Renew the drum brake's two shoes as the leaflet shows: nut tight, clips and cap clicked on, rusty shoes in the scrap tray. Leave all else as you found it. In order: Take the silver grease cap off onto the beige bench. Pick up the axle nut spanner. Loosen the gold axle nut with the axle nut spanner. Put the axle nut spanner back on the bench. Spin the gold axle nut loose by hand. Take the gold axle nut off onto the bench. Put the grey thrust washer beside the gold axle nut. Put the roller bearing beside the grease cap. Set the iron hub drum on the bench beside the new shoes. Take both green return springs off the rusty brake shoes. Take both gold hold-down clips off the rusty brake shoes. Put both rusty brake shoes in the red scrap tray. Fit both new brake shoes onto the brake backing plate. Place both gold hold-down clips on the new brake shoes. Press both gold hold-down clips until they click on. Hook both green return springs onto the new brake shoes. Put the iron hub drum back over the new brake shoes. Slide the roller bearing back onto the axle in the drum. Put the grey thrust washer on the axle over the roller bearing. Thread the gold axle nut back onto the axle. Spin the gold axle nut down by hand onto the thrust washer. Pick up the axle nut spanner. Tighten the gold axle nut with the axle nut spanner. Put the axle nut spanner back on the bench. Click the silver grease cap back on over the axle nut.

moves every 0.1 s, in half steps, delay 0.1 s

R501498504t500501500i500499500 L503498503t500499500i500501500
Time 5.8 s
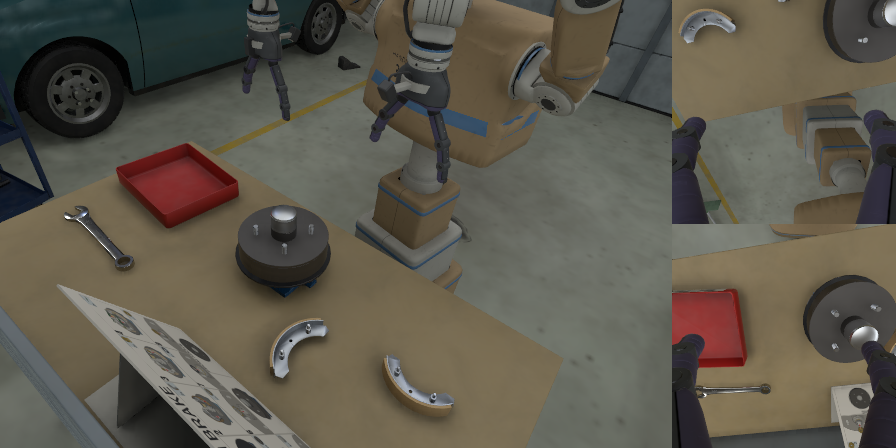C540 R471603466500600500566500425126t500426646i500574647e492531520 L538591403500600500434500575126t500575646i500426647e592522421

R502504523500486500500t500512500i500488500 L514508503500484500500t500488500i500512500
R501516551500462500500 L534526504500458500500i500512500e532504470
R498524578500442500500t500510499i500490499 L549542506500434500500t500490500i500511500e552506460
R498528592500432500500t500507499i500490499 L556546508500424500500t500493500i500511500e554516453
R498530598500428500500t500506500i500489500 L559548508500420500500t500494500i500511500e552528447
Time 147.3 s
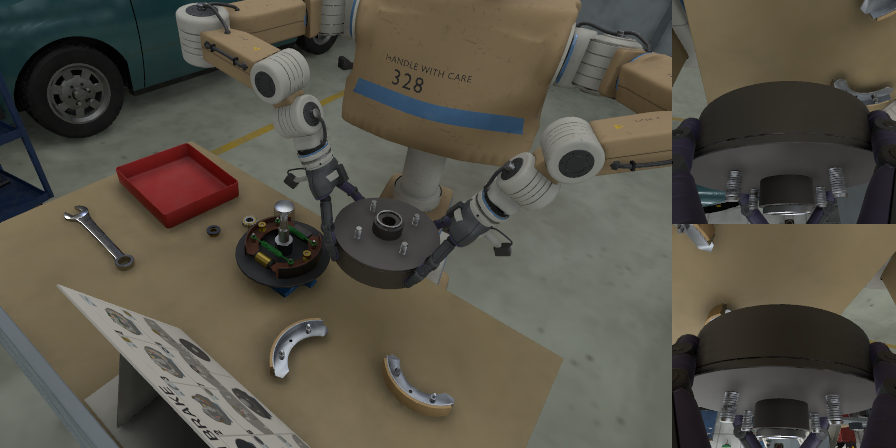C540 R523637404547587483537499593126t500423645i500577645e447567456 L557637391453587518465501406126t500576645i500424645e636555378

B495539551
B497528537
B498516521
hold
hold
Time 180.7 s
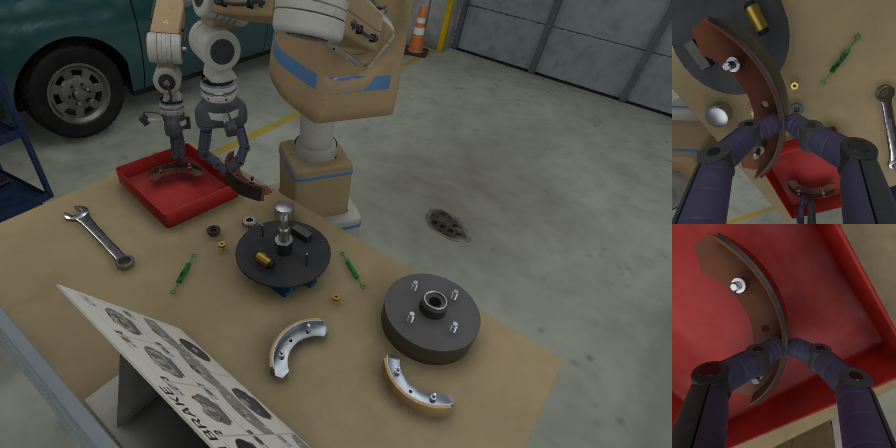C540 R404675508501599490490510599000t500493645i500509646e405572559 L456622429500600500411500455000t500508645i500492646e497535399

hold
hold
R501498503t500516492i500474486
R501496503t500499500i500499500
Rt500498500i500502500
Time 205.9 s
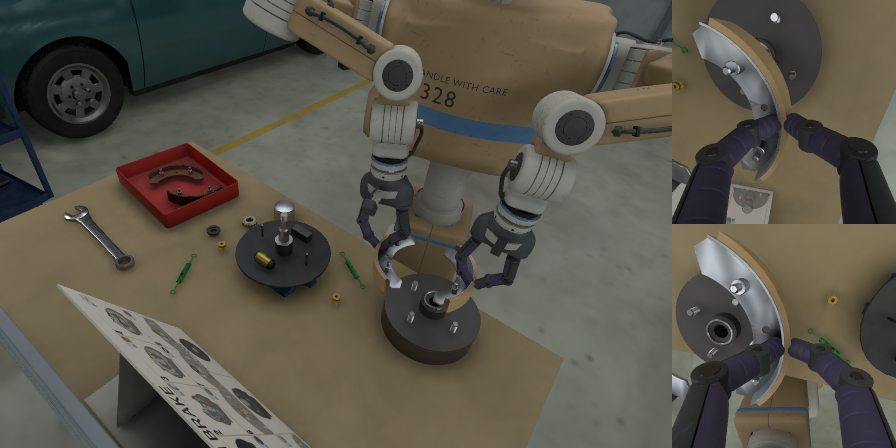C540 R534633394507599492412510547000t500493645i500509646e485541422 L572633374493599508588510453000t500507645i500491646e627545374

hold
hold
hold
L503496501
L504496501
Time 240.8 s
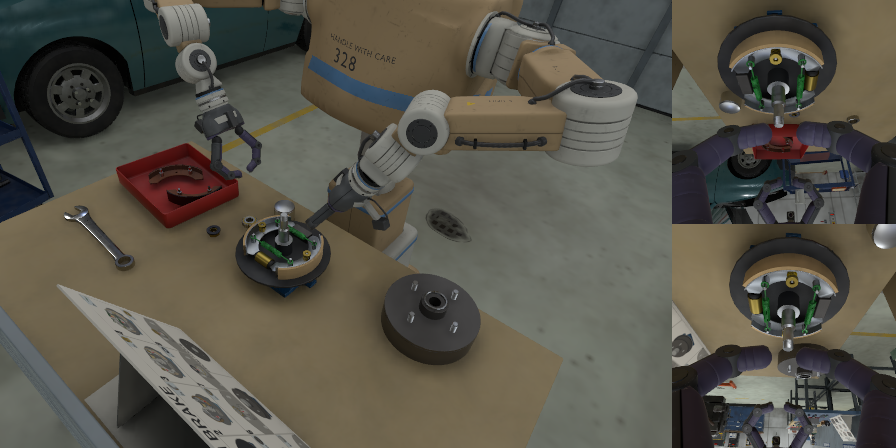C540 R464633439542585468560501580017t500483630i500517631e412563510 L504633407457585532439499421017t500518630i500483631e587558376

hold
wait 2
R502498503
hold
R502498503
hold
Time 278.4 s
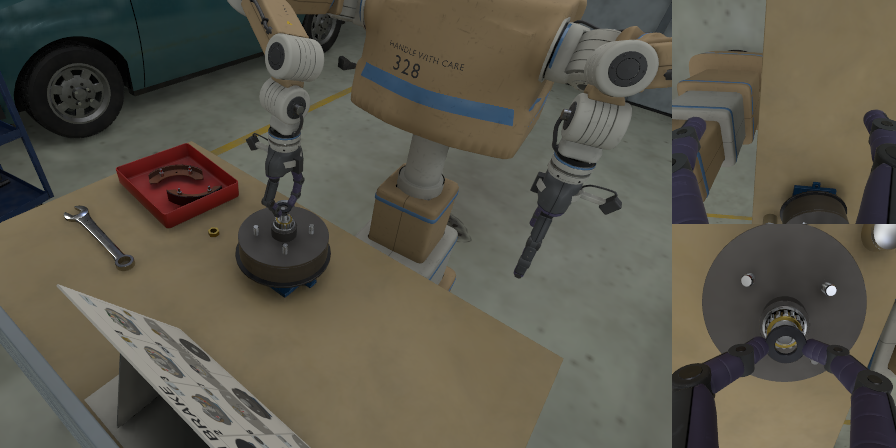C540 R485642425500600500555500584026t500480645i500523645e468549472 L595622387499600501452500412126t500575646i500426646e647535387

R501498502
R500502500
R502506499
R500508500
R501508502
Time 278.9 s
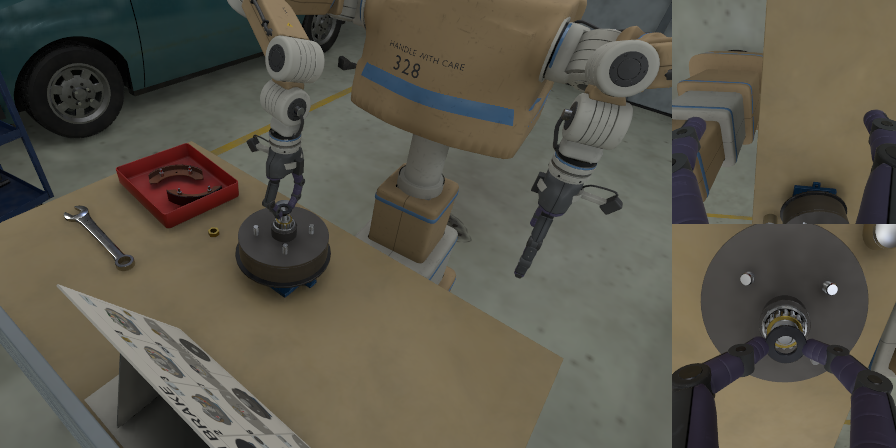C540 R486642425500600500555500584026t500480645i500523645e468550471 L595622387499600501452500412126t500575646i500426646e647535387

R501508504
R501510504
R498510504
R499508503
R499506503
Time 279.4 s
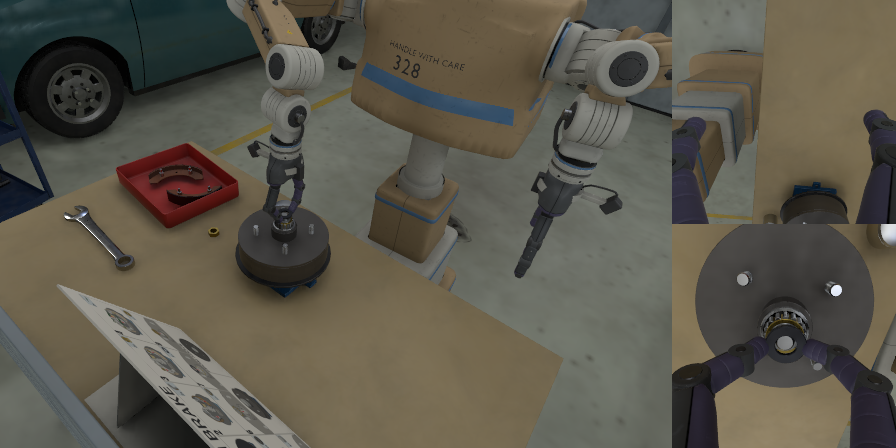C540 R486645424500600500555500584026t500480645i500523645e469552471 L595622387499600501452500412126t500575646i500426646e647535387

hold
R499498503
hold
hold
R501498504
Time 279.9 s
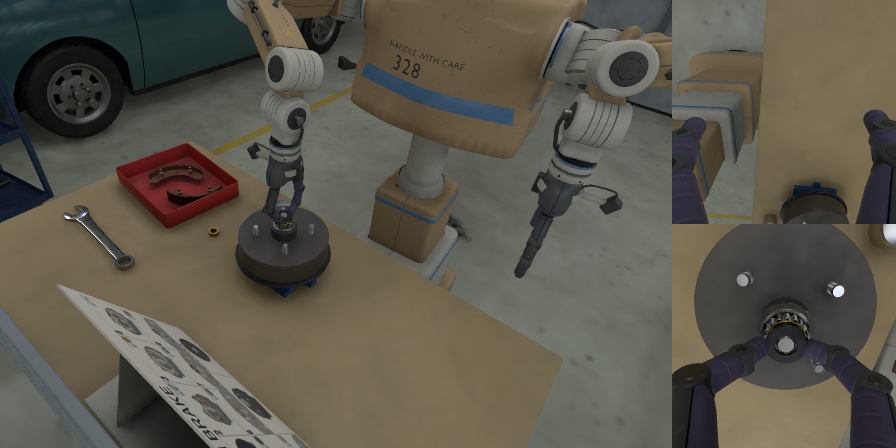C540 R486646424500600500555500584026t500480645i500523645e469552470 L595622387499600501452500412126t500575646i500426646e647535387

hold
hold
R499496503t500526488i500461480
Rt500511497i500484495
Rt500499500i500501500
R501496504t500497500i500502500
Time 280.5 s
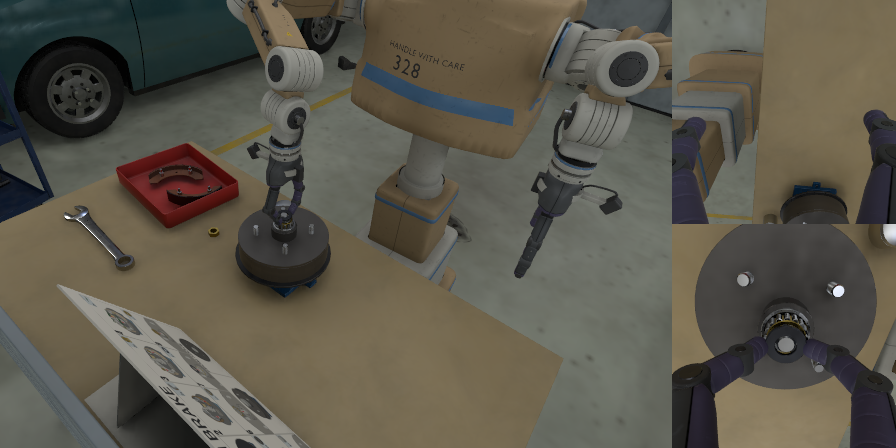C540 R486646424500600500555500584028t500479645i500523646e469552470 L595622387499600501452500412126t500575646i500426646e647535387

Rt500496500i500504500
hold
Rt500497500
Rt500497500
R498498504t500497500i500501500
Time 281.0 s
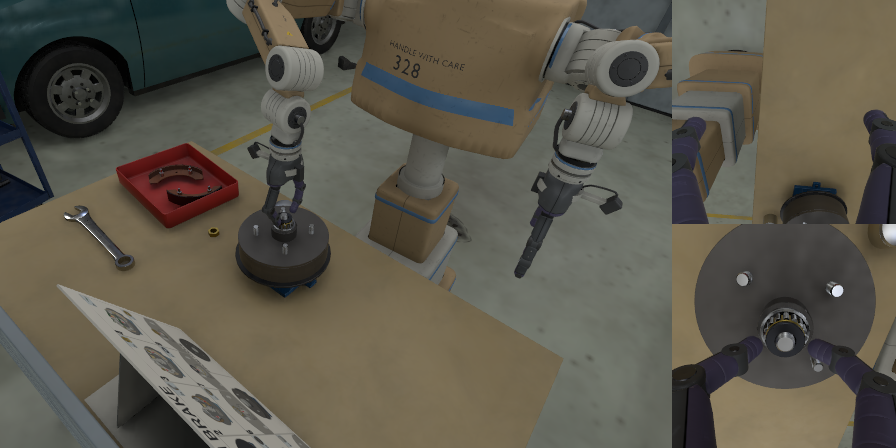C540 R486646424500600500555500584038t500473646i500528646e468552471 L595622387499600501452500412126t500575646i500426646e647535387

hold
hold
Rt500499500
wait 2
R499460506t500502500i500497500
R491430508500498500500t500506499i500491498
R459454525500486500500t500502500i500497500
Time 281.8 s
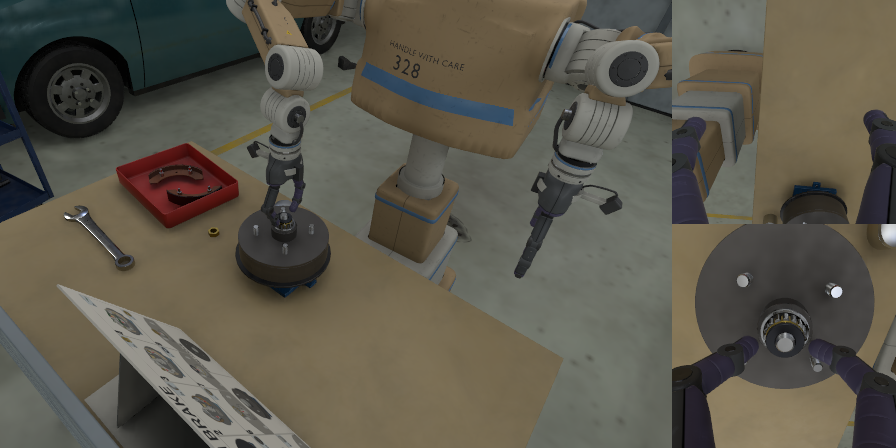C540 R485643425500600500555500584040t500471646i500528646e468551471 L595622387499600501452500412126t500575646i500426646e647535387

R426508541500472500500t500498501i500503501
R407552551500466500500t500497501
R405572553500466500500
R407578551500464500500
R409580550500464500500
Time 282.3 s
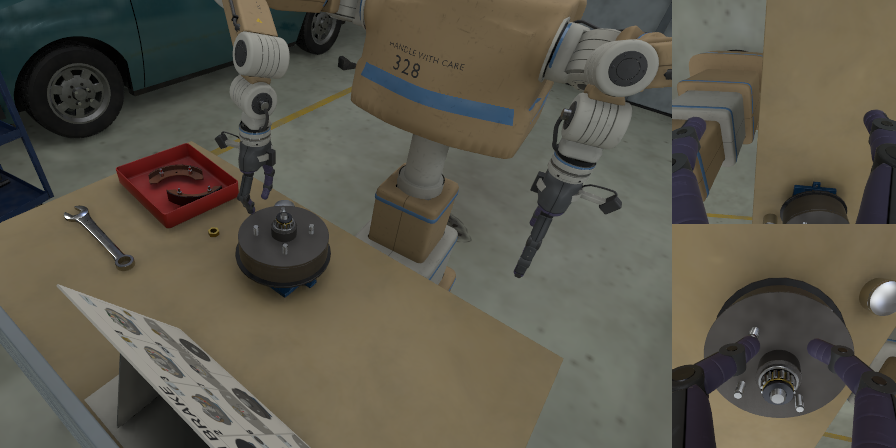C540 R466649435500600500533500595039t500472646i500528647e455553483 L595622387499600501452500412126t500575646i500426646e647535387

R410578549498466501500e468558535
R412578548498468501500e473564535
R415574549498468501500e477560527
R426562541498472501500e487554523
R457536526498484501500e493538512
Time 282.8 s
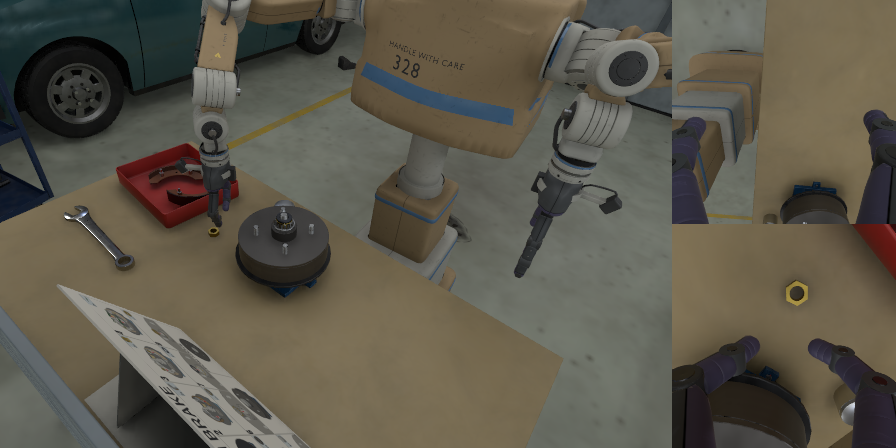C540 R443669447501600500503500600039t500472646i500528647e449567491 L595622387499600501452500412126t500575646i500426646e647535387

hold
hold
hold
hold
hold
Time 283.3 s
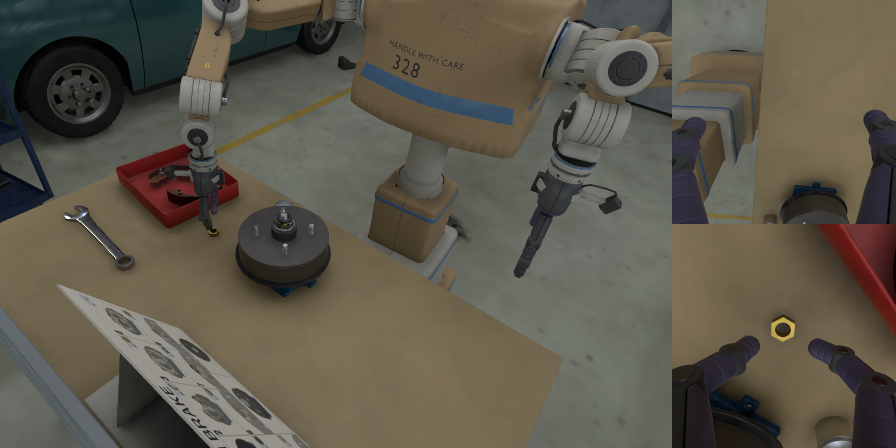C540 R439672449500600500499500600039t500472646i500528647e448569492 L595622387499600501452500412126t500575646i500426646e647534387

R503496501
hold
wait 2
R501520502
R501542502
R502550503
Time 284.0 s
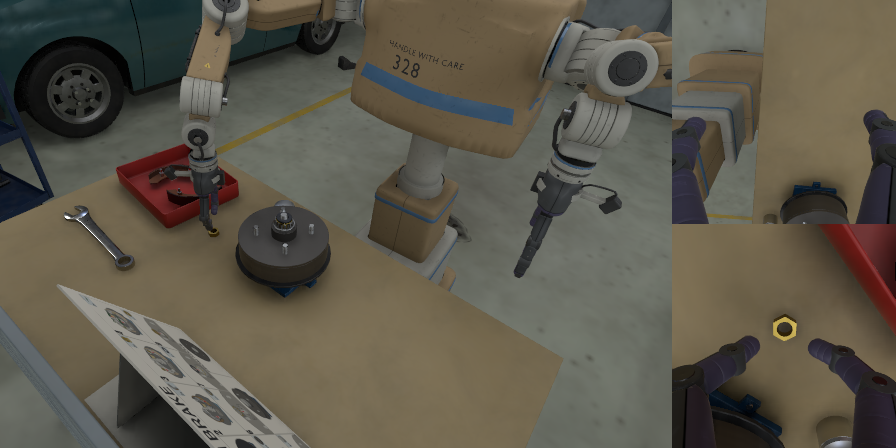C540 R439675448500600500499500600039t500472646i500528647e449572491 L595622387499600501452500412126t500575646i500426646e647534387

R502540503
R501522502
hold
hold
hold
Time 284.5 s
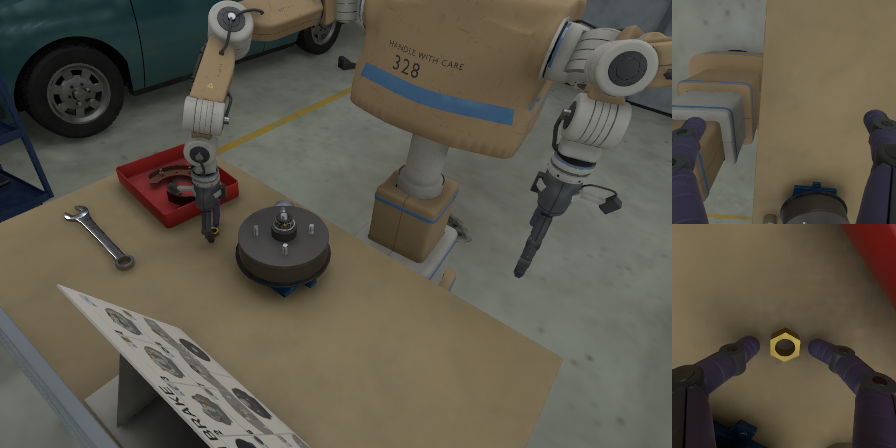C540 R440682448500600500499500600039t500472646i500528647e451576489 L595622387499600501452500412126t500575646i500426646e647534387

hold
hold
R501498504
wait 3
Rt500505500i500495500
hold
Rt500505500i500495500
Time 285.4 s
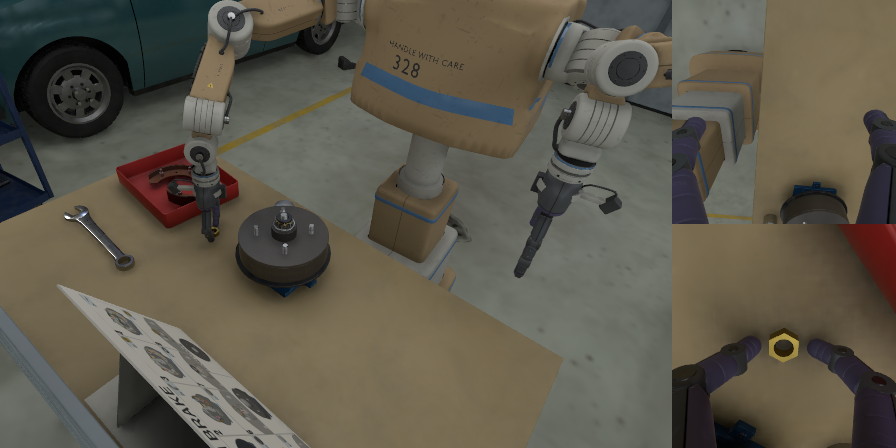C540 R439682448500600500499500600035t500474646i500526647e451576490 L595622387499600501452500412126t500575646i500426646e647534387

Rt500505500i500495500
Rt500505500i500495500
Rt500505500i500495500
Rt500505500i500495500
Rt500501500i500499500
Rt500506497i500490496
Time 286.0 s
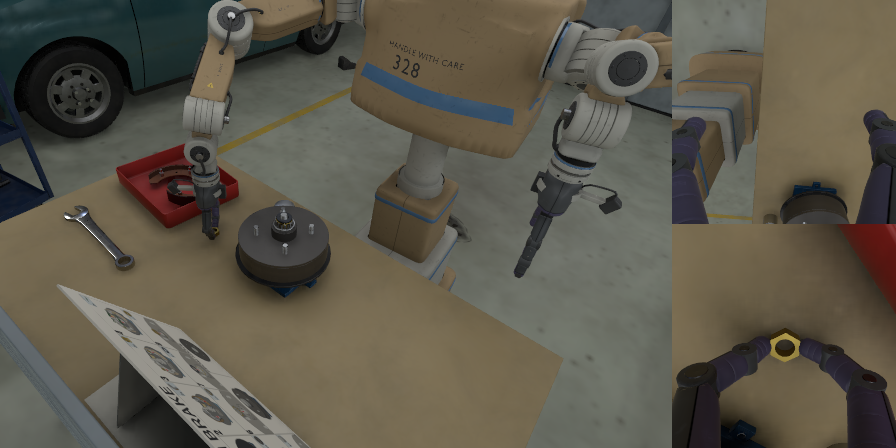C540 R439682448500600500499500600021t500482646i500520647e451576490 L595622387499600501452500412126t500575646i500426646e647534387

Rt500512495i500482493
Rt500515493i500478490
Rt500514494i500479491
Rt500515494i500478491
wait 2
R501454502
R501410502
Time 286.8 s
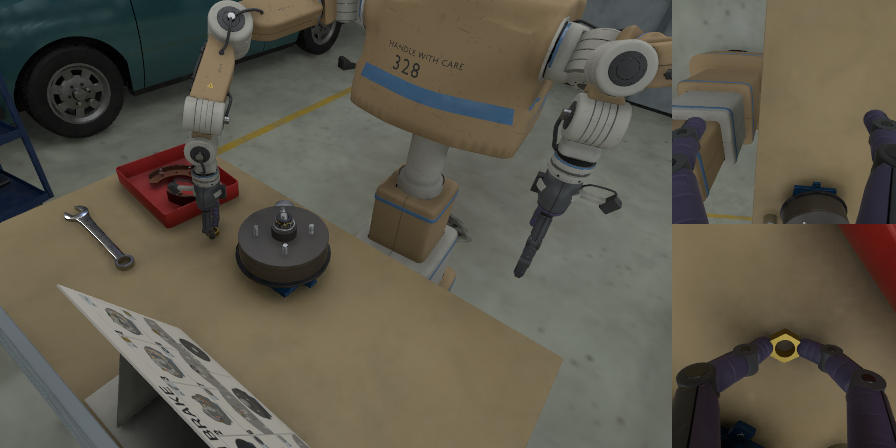C540 R439682449500600500499500600018t500483645i500518646e450574490 L595622387499600501452500412126t500575646i500426646e647535387

R501376502
R506368501502498499500
R519374492502484499500
R540398484502464499500
R559424473503440501500
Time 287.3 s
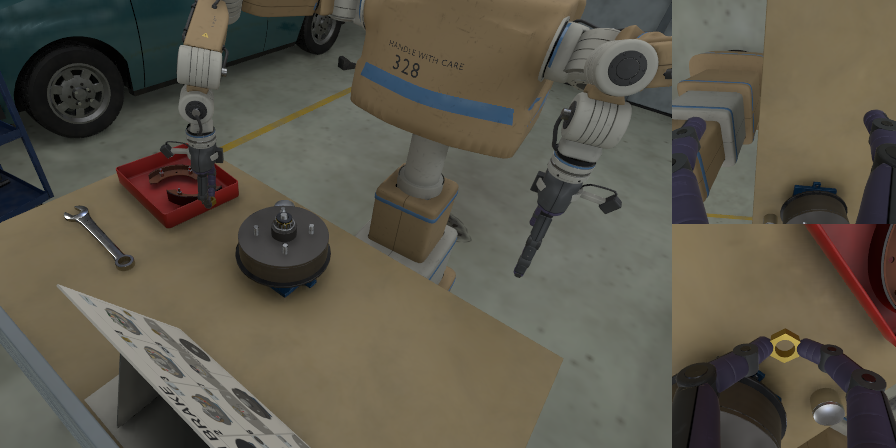C540 R441655448500600499495501600018t500483645i500518646e446558496 L595622387499600501452500412126t500575646i500426646e647534387

R573444466503424501500
R579458463502418499500
R584460460500414500500
R584460460500414500500
R583462462500414500500e552464452
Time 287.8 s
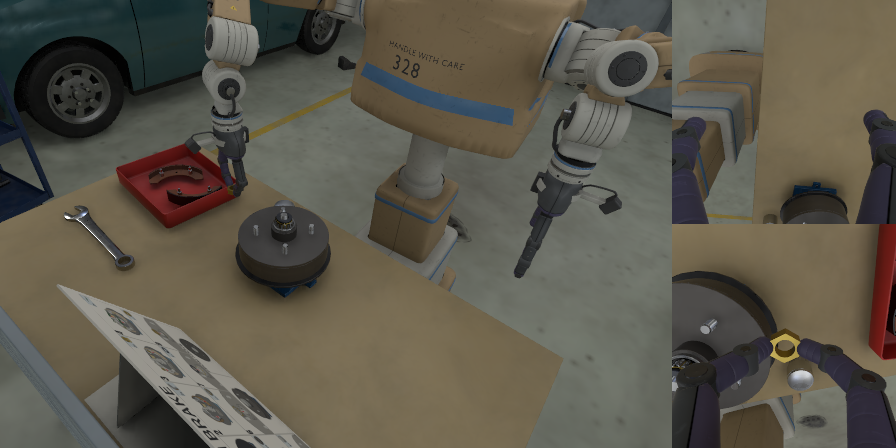C540 R458641438500600500436500577018t500483645i500518646e453547488 L595622387499600501452500412126t500575646i500426646e647534387

R583462462501414497500e556464454
R580464462501416497500
R573472466500418500500
R564488470500426500500
R546526482499452498500
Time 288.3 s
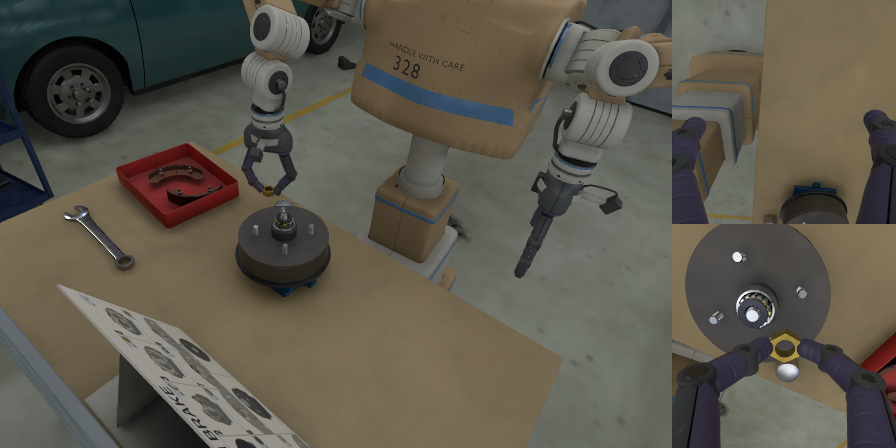C540 R479632428499600500401499512018t500483645i500518646e467538477 L595622387499600501452500412126t500575646i500426646e647535387

R522558490499480498500
R507550500
hold
R501500504
hold
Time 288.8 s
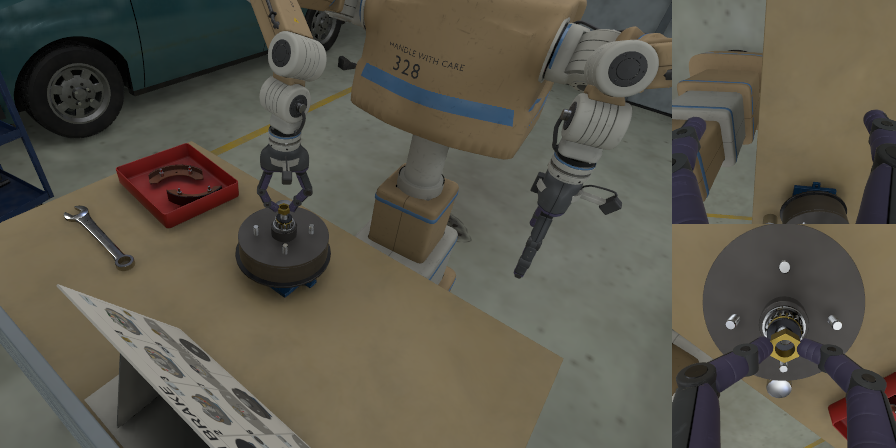C540 R485641425500600500401500490018t500483645i500518646e471543471 L595622387499600501452500412126t500575646i500426646e647535387

hold
hold
R498498504
R498498504
R498498504
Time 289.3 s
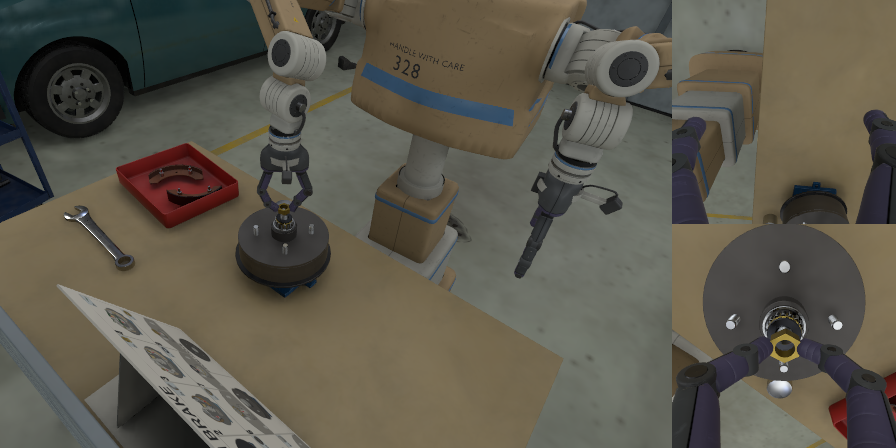C540 R485641425500600500400500490018t500483645i500518646e471543471 L595622387499600501452500412126t500575646i500426646e647535387

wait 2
R499500503
R501502502
R502506503
R502508503
R501510504
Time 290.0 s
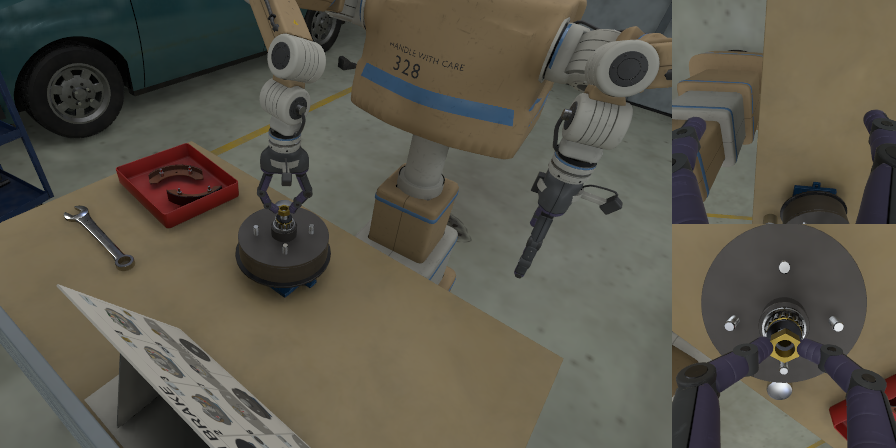C540 R485642425500600500400500490018t500483645i500518646e471544471 L595622387499600501452500412126t500575646i500426646e647535387

R499508503
R499506503
hold
hold
hold
hold
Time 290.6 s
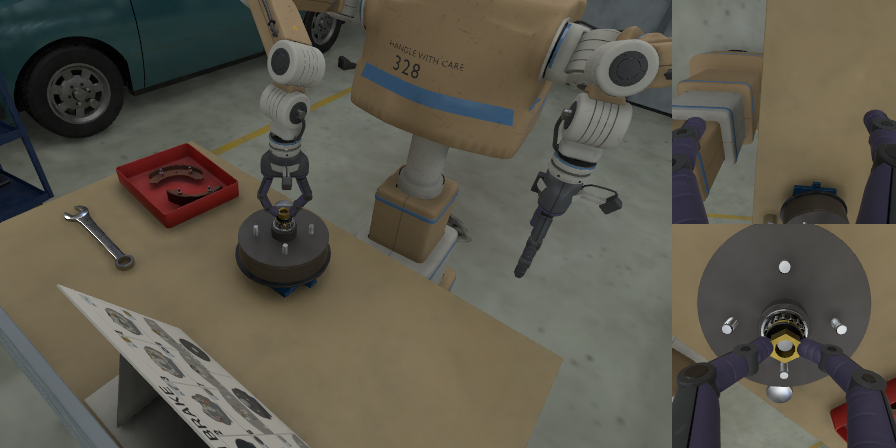C540 R485644425500600500400500490018t500483645i500518646e471545471 L595622387499600501452500412126t500575646i500426646e647535387

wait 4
R499498503500512500500
R499498503500552500500
R501500502500588500500
R499500503500606500500
R499500503500608500500
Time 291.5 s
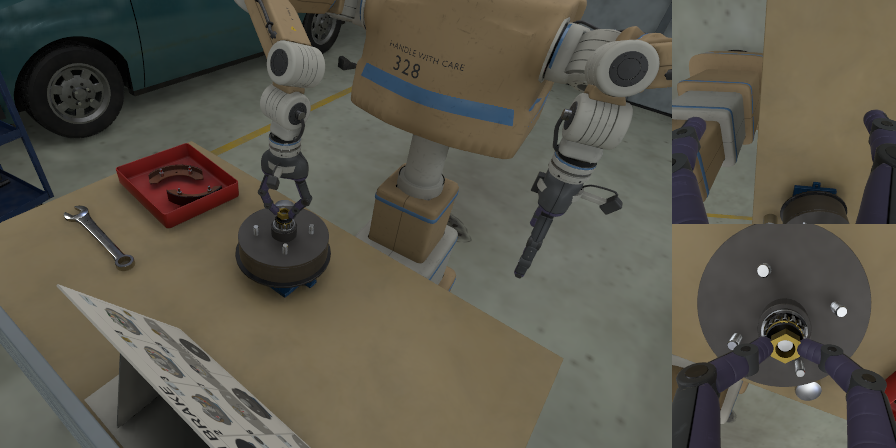C540 R485644425500600500405500531018t500483645i500518646e470547471 L595622387499600501452500412126t500575646i500426646e647535387

R499502503498612501500
R501500502498610501500
R502500503500608500500
R502500503500608500500
R502500503500610500500
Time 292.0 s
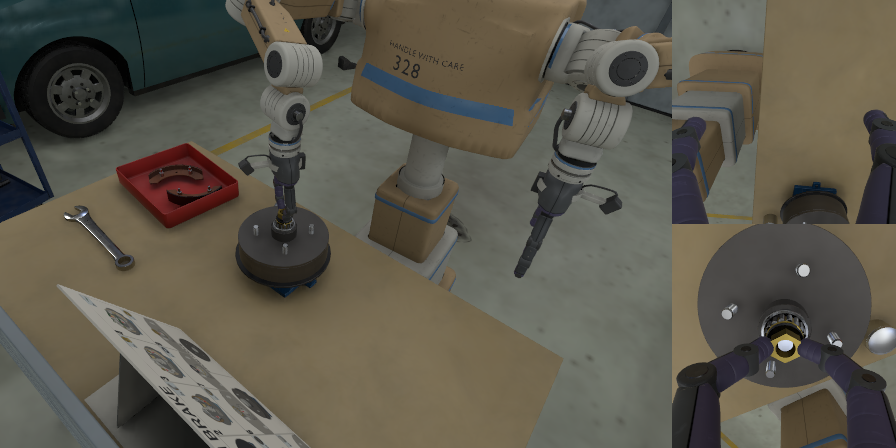C540 R485644425500600500472500596018t500484645i500518646e468553471 L595622387499600501452500412126t500575646i500426646e647535387

R502500503500612500500
R502500503499608498500
R502500503500608500500
R502500503500610500500
R504500502500608500500
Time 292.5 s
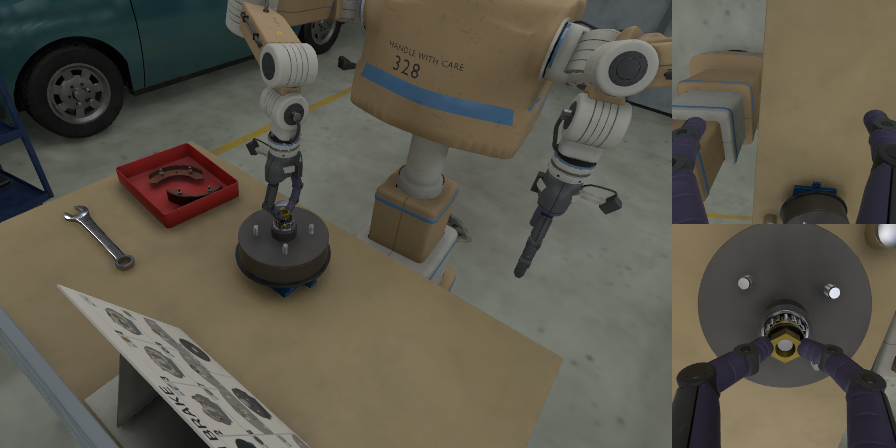C540 R485644425500600500571500570018t500483645i500518646e466560471 L595622387499600501452500412126t500575646i500426646e647535387

R504500502500608500500
R504500502500608500500
R504500502500610500500
R504500502500608500500
R503498501500608500500
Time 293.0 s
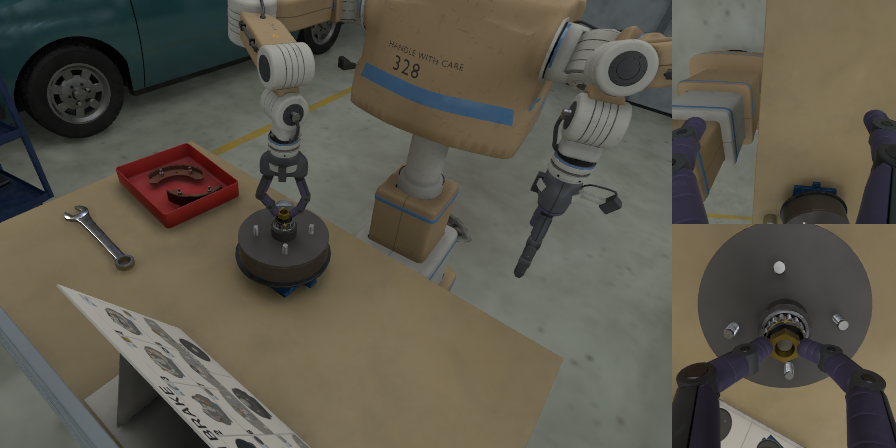C540 R485644425500600500598500481018t500483646i500518646e466563472 L595622387499600501452500412126t500575646i500426646e647535387

R503498501498608501500
R503500501498608501500
R503500501499608498500
R503498501499610498500
R501498502500608500500
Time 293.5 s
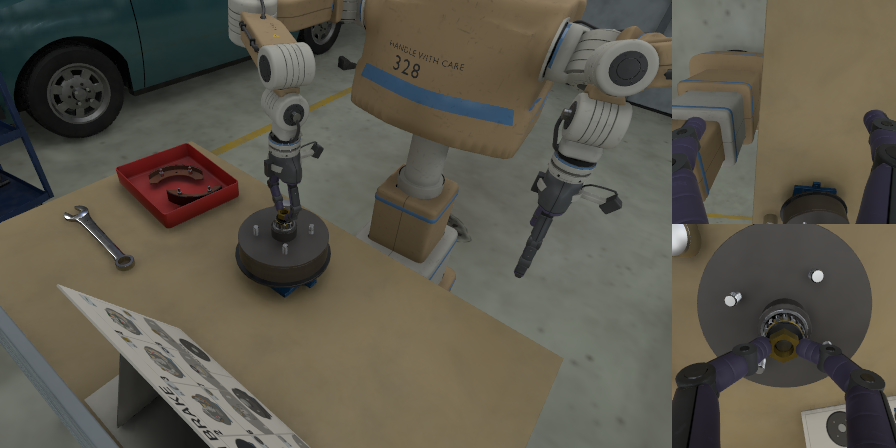C540 R485644425500600500541500409018t500482646i500517646e466563472 L595622387499600501452500412126t500575646i500426646e647535387

R501500502500608500500
R501500502498610501500
R501498502498610501500
R501498502500594500500
R501498502499558498500
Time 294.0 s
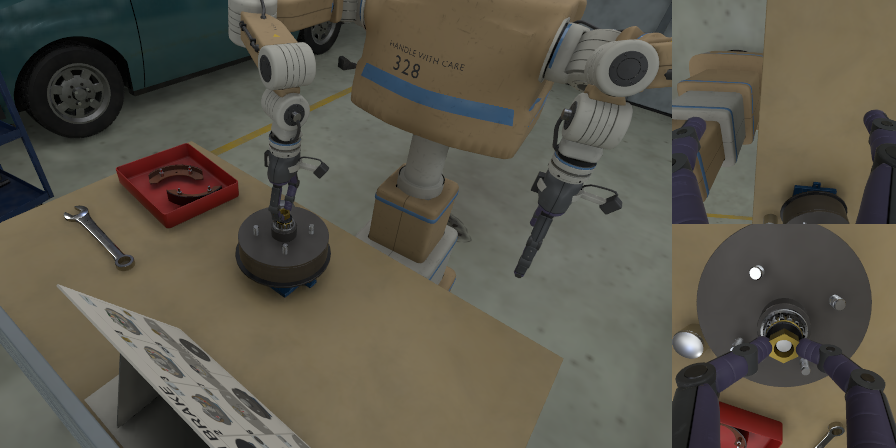C540 R485644425500600501451500413018t500482646i500517646e466563471 L595622387499600501452500412126t500575646i500426646e647535387

hold
hold
R499498503500500500500t500513495i500481493
Rt500506498i500491497
R501498502t500499500i500501500
Rt500498500i500502500
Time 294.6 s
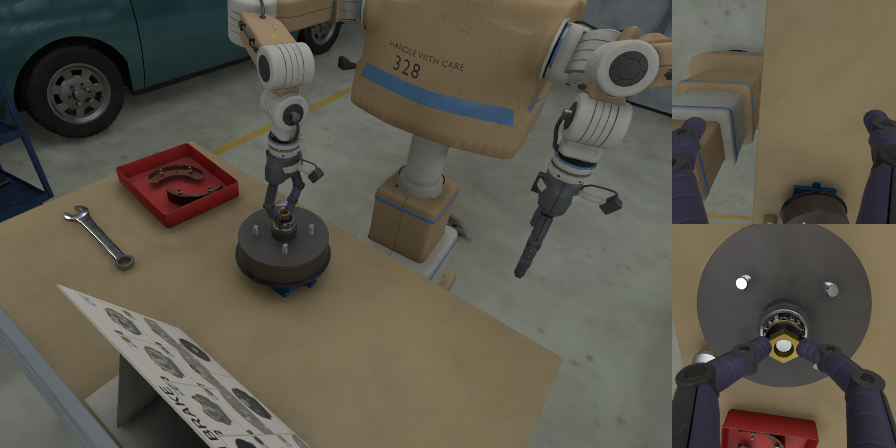C540 R485644425500600500442500418019t500482646i500517646e466563472 L595622387499600501452500412126t500575646i500426646e647535387

Rt500496500i500504500
Rt500494500i500506500
hold
hold
R501496504500498500500
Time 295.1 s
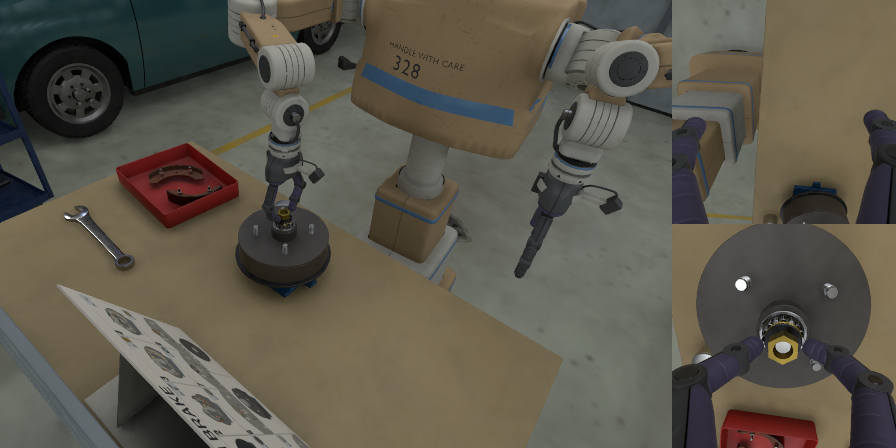C540 R485644425500600500443500418033t500474646i500524646e466563472 L595622387499600501452500412126t500575646i500426646e647535387

R499498503500468500500e504472495
R501498502498424501500e509440496
R501496504500396500500
R499496506500388500500e511460498
R498498504499386498500
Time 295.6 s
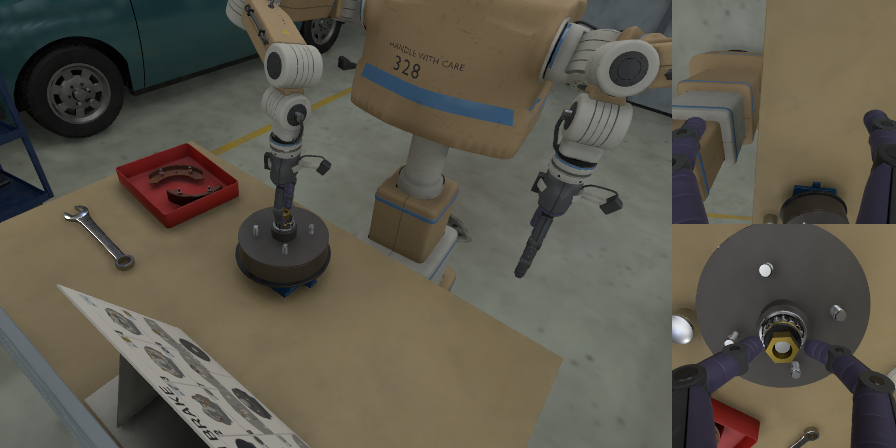C540 R486644425500600500494500400034t500474646i500525646e467555471 L595622387499600501452500412126t500575646i500426646e647535387

R498498504500388500500
R501496504500388500500
R502496503500386500500
R499496503502386499500
R499498503502386499500
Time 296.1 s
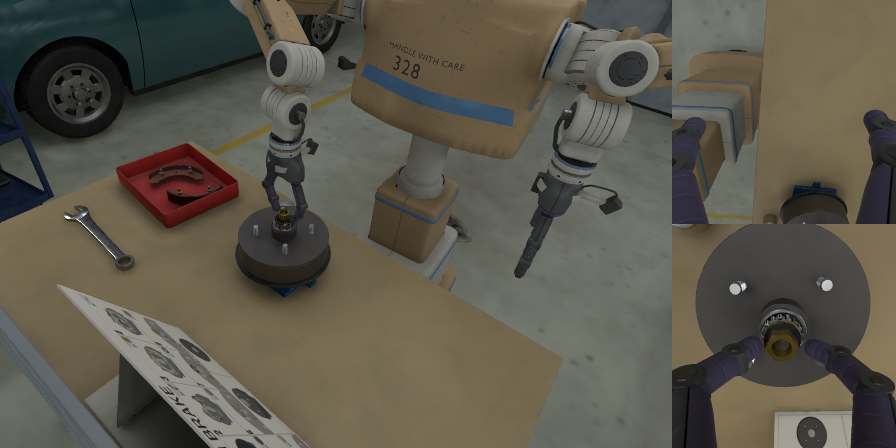C540 R485644425500600500581500441034t500474646i500525646e469549471 L595622387499600501452500412126t500575646i500426646e647535387

R499498503500386500500
R499498506500388500500
R499498506500386500500e508492497
R499498503499386498500e500500500
R499498503499386498500e501506497
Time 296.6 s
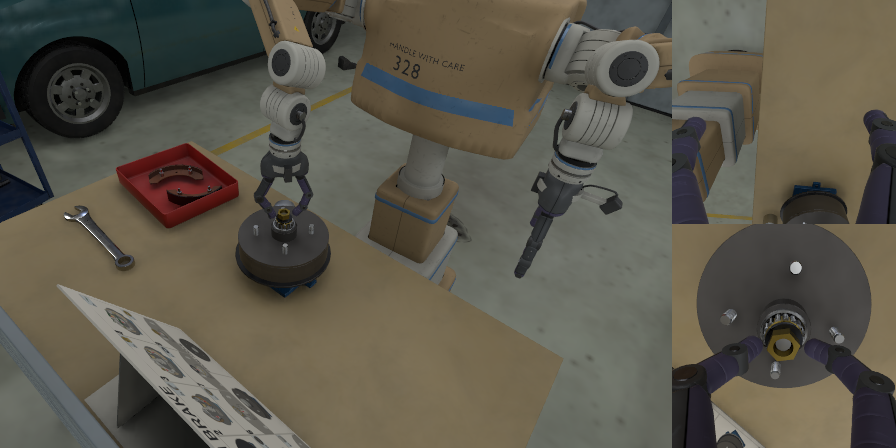C540 R485644425500600500593500537034t500474646i500525646e472545470 L595622387499600501452500412126t500575646i500426646e647535387

R499498503500388500500e502506496
R501498504500386500500e502502499
R502498503500386500500e502502499
R499496503500386500500e502502499
R499496503500386500500
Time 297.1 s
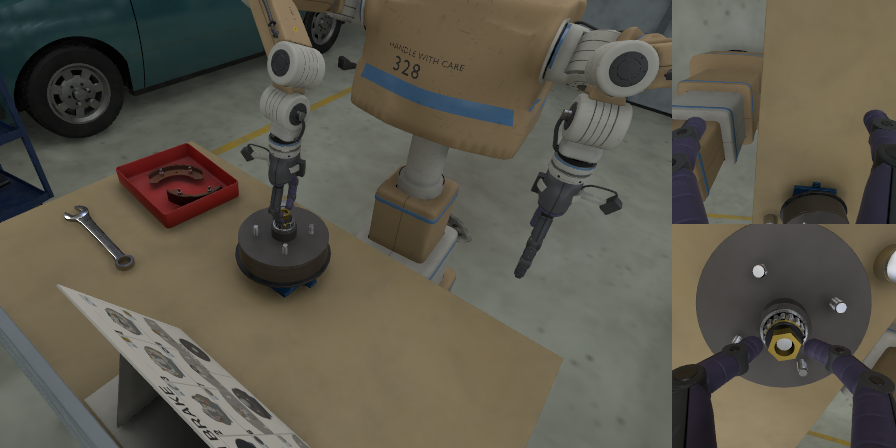C540 R485644425500600500508500600034t500474646i500525646e471545470 L595622387499600501452500412126t500575646i500426646e647535387

R499498503500388500500e502500499
R501498504499388498500e497506499
R498498504499388498500e499506498
R499498503500386500500e500502500
R499498503500386500500
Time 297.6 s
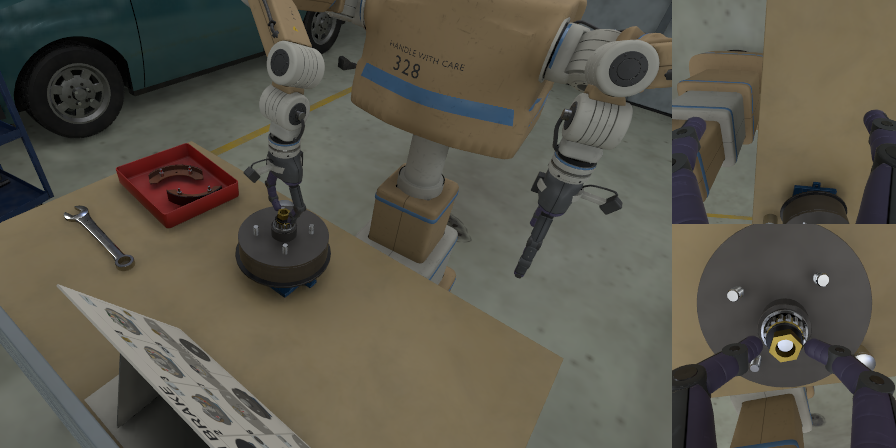C540 R485644425500600500420500561034t500474646i500525646e471545470 L595622387499600501452500412126t500575646i500426646e647535387

R501498504500388500500e503500498
R501496504500418500500
R499496503499462498500
hold
hold
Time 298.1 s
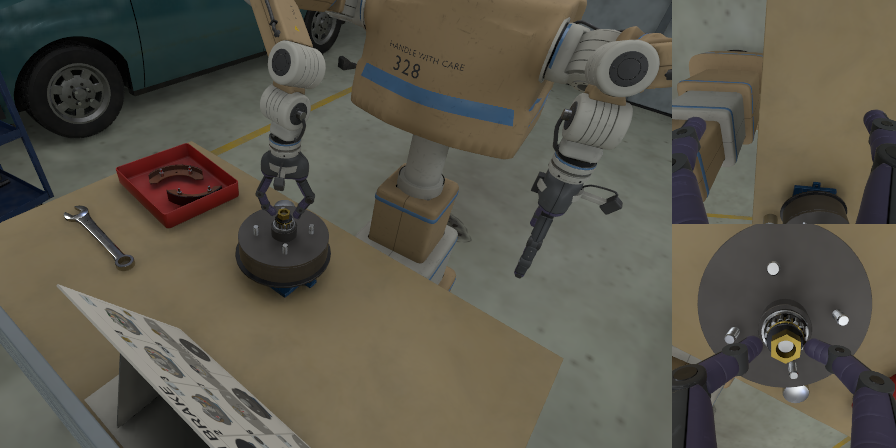C540 R485644425500600500400500508034t500474646i500525646e472544470 L595622387499600501452500412126t500575646i500426646e647535387

R501498504500500500500t500502500i500499500
Rt500505500i500496500
R498498504500498500500t500505500
R498500504t500505500i500496500
Rt500505500i500496500
R499498503498506501500t500505500i500496500
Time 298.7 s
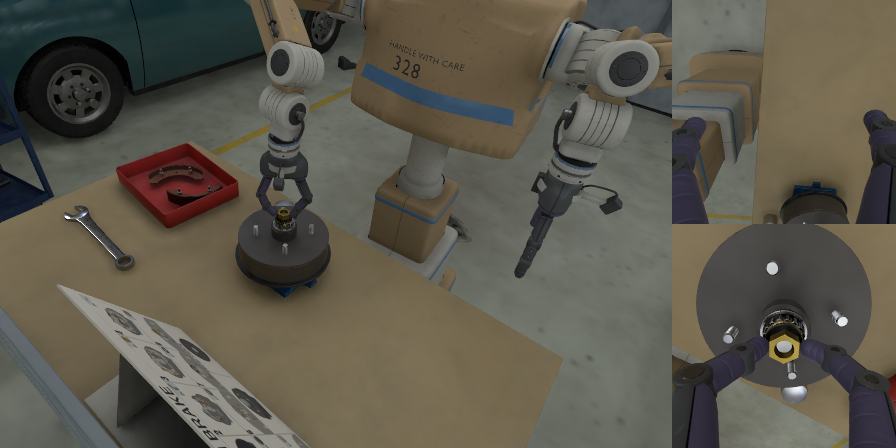C540 R485645425500600500400500507023t500480646i500520646e472544470 L595622387499600501452500412126t500575646i500426646e647535387

R499498503498544501500t500499500i500496500
R498498504500586500500t500504498i500495498
R498498504500608500500t500510496i500487495
R501498504500612500500t500516494i500480492
R501498504500612500500t500516493i500479491
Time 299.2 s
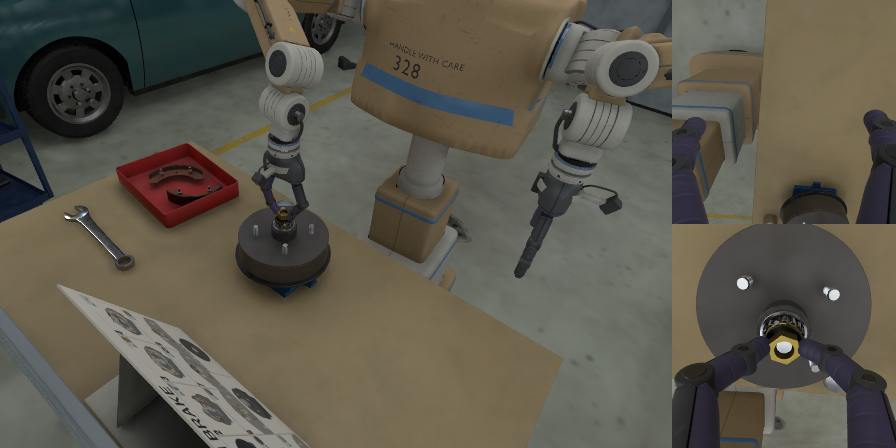C540 R485645425500600500422500562020t500482646i500518646e470547471 L595622387499600501452500412126t500575646i500426646e647535387

R501498504500614500500t500516494
R501498504500612500500
R501498504500614500500
R501498504500614500500e501512497
R502498503500612500500e505500497
